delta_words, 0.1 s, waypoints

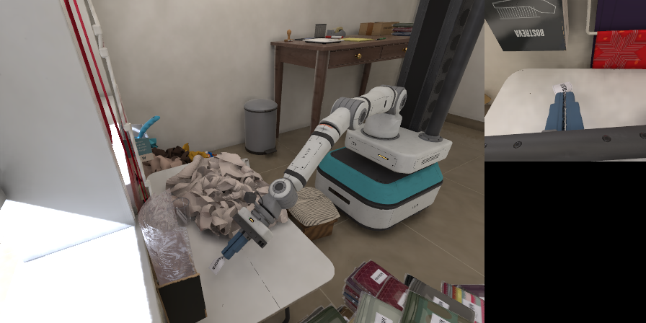R -58 544 448, -72 49 -50, -57 0 82, 2. Camera 611, -2 50 86, 100 3 0

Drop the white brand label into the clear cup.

R right 2 up 15 away 5 tipaway 0 close 2
